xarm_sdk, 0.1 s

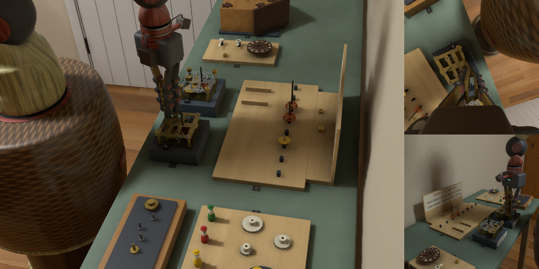R 315 50 73, 0 0 -100, -85 53 0, 9. Camera 499 -851 744, -10 76 -64, 100 6 -8
arm.set_servo_cartesian([315.3, 49.9, 73.4, -179.9, -0.2, -122.0])
arm.set_gripper_position(58)

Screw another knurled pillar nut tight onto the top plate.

arm.set_servo_cartesian([316.1, 50.6, 74.1, -179.9, -0.3, -141.0])
arm.set_gripper_position(104)
